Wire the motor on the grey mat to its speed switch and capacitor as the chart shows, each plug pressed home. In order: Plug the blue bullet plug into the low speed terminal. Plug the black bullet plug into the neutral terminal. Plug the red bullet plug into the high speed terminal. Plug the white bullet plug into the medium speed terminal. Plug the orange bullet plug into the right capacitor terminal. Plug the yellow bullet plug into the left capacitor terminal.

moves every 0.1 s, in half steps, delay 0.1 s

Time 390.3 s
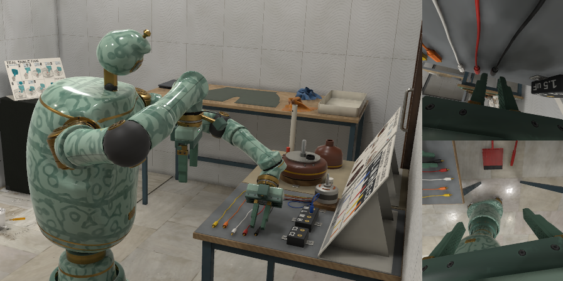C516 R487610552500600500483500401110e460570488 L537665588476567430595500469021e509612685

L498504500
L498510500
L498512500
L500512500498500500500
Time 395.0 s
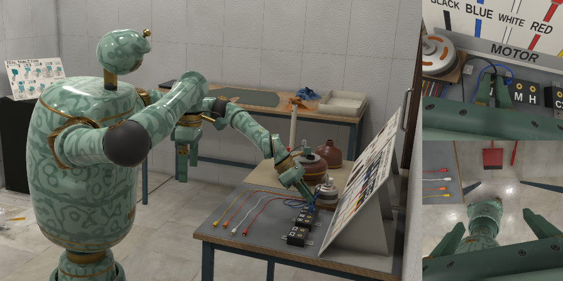C516 R487611552500600500483500401110e460570488 L584657621562574476463501407010e509599693

L500510500
L500510500
L498512500
L500516500
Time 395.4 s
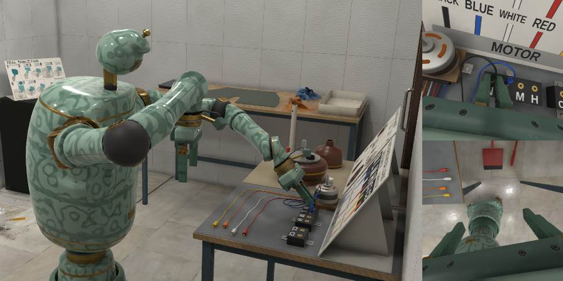C516 R487610552500600500483500401110e460570488 L584659621563574476463501407010e508601692

L500518500
L500520500
L500522502
L500522502
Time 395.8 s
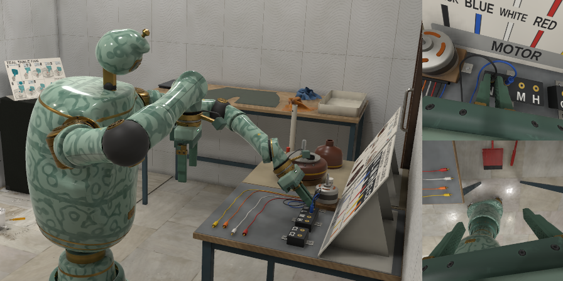C516 R486610553500600500483500401110e460570488 L584660621563573475463501407010e508602692

hold
L498510500
L498504500
L498500500
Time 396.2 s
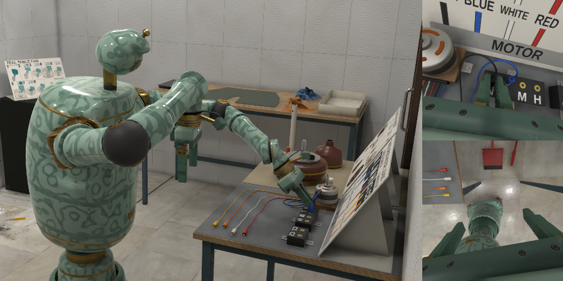C516 R487611552500600500483500401110e460570488 L584661621563573475463501407010e508602692

L498496500
hold
hold
L498496500500500500511
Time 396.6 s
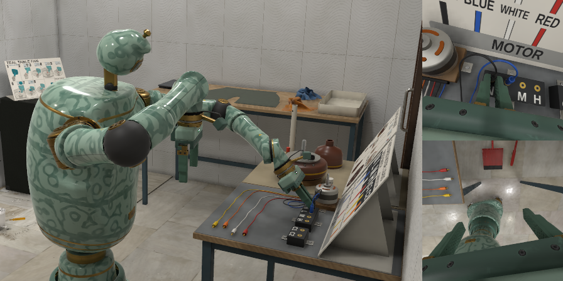C516 R487611552500600500483500401110e460570488 L584661621562574476463501407010e508602692

hold
hold
hold
L492496502
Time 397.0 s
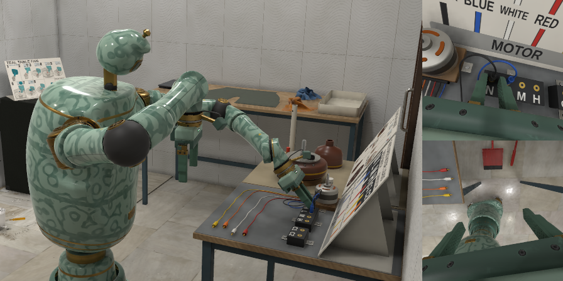C516 R487610552500600500483500401110e460570488 L584660621562574476463501407021e508602692

L476484503498498502500
L458472503494492508500
L446468495488478527500e500468508
L439470486480466541500e506462494
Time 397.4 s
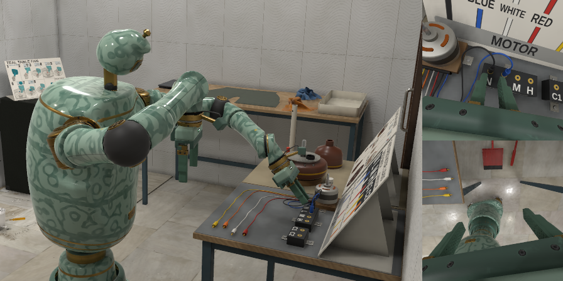C516 R487611553500600500483500401110e460570488 L577657622559577476468496405021e508600695

L434476474477462548500
L430480466475460550500
L429486460475460550500
L429488454475460552500
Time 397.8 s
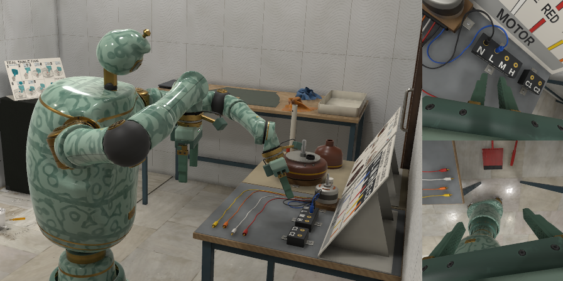C516 R487611552500600500483500401110e460570488 L563652616537590476501473404021e509593694

L429494450475460552500
L431498448475460552500
L433502446475460552500
L435506446477460550500
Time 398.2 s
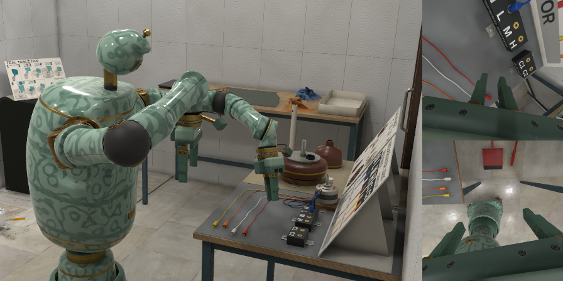C516 R487611552500600500483500401110e460570488 L548651606511593466541465416021e510592690

L439512448475460550500
L443518449475460550500
L449522455475458552500
L458526461475460550500
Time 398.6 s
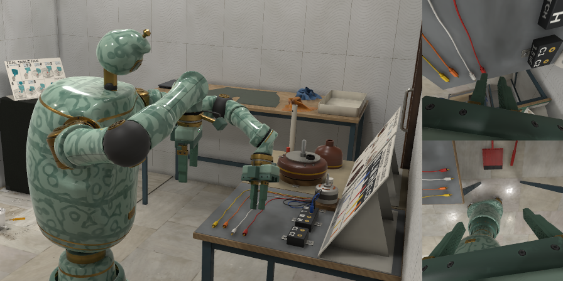C516 R487611552500600500483500401110e460570488 L536654595490586450575474439021e510597688

L466532468475460548500
L472536476477462544500
L483538483482472533500
L489532491487482521500
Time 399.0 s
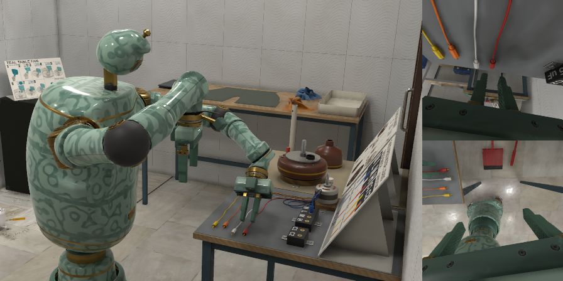C516 R487611552500600500483500401110e460570488 L529662588480571432594495467021e508607689

L496518496494492508500
L498504500
L498498500500500500500
hold
L500502500
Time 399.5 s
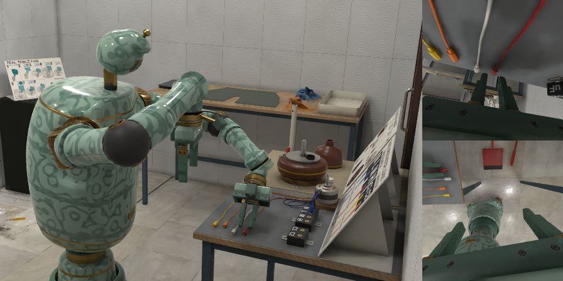C516 R487611552500600500483500401110e460570488 L528665587479567429596500472021e507612690

L500508500
L498512500
L498514500
L498512500500502500500
